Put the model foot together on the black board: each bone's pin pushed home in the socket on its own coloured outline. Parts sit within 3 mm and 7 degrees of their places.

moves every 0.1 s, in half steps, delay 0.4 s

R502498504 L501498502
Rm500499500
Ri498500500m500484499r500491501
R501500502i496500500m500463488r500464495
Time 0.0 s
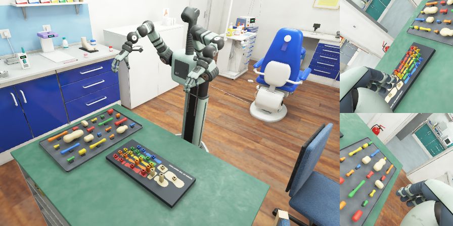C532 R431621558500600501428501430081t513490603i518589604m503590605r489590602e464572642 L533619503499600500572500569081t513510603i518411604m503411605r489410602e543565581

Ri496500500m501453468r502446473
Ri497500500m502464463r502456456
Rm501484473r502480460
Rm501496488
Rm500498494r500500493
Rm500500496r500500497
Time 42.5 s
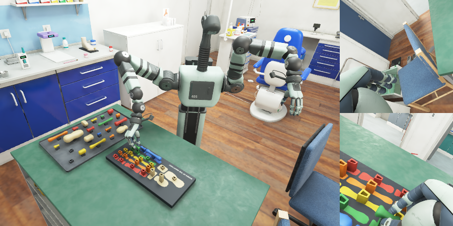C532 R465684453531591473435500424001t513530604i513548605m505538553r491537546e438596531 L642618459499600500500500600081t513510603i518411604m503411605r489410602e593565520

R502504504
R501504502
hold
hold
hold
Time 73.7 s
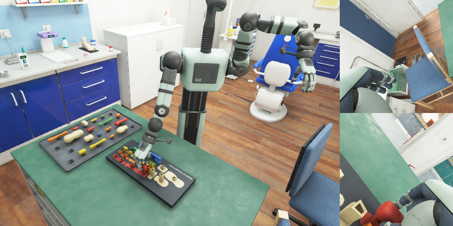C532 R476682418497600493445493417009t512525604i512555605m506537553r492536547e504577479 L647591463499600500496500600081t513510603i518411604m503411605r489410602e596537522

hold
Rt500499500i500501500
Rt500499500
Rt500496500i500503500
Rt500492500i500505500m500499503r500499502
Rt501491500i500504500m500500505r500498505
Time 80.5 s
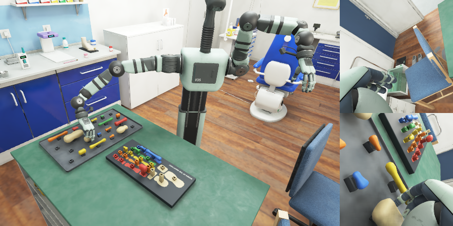C532 R396690476487598484577500436026t513513605i513565605m506537562r492534555e430608530 L646591463499600500496500600081t513510603i518411604m503411605r489410602e596537522

Rt500502499i500497499
Rt500507498i501492498m500500499r500500499
Rt501513497i502488497m500500497r500500497
Rt501515497i502486497
Rm500500497
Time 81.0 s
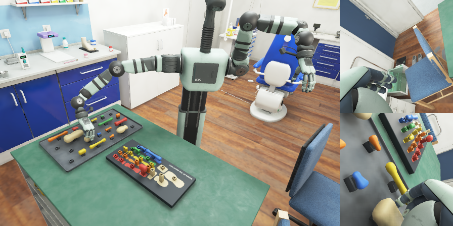C532 R396690476487598484577500436020t513516605i512561606m506537562r492534555e430608530 L646591463499600500496500600081t513510603i518411604m503411605r489410602e596537522

Rm500500497r500500498
Rr500500498
Rm500500497r500500498
R503494503
R503490503m500500498r500501498
R503484503m500500498
R503478503
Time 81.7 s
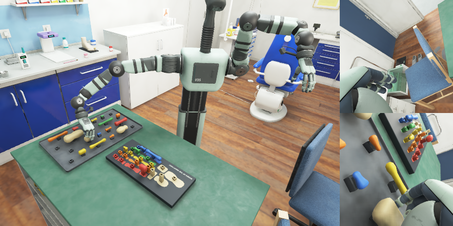C532 R396690476487598484577500436019t513517604i513559605m506537557r492534551e430608530 L646591463499600500496500600081t513510603i518411604m503411605r489410602e596537522

R506470500501502502500m500501498r500501498
R514456497500506500500
R523448493499510498500
R535454490499516498500
R540460488500520500500
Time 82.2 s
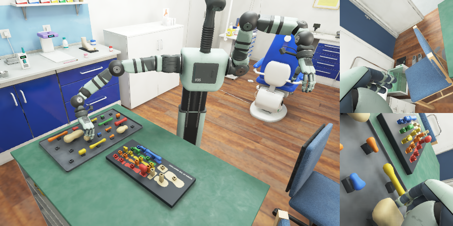C532 R396687476487598484577500436019t513517604i513559605m506537554r492535549e430606529 L646591463499600500496500600081t513510603i518411604m503411605r489410602e596537522

R542464485500524500500
R554472478500528500500
R570480471500532500500
R581488467500536500500
R584494463502536499500
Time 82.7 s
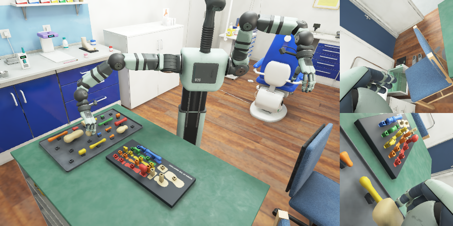C532 R403676472485598486567499426019t513517604i513559605m506538553r492535547e437589516 L646591463499600500496500600081t513510603i518411604m503411605r489410602e596537522

R584496463501536497500
R584498463499536498500
R585498465500536500500
R584498463500536500500
R586498463500536500500
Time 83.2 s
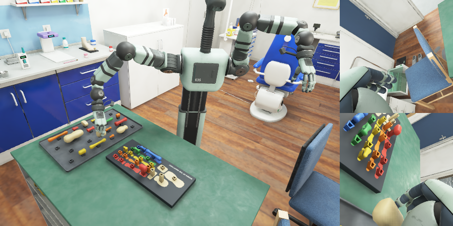C532 R424672462482598492538499407019t513517604i513559605m506538553r492535547e454572501 L647591463499600500496500600081t513510603i518411604m503411605r489410602e596537522

R586498463500536500500
R586498463498536501500
R586498461497536499500
R584498462499536498500
R583498464499538498500
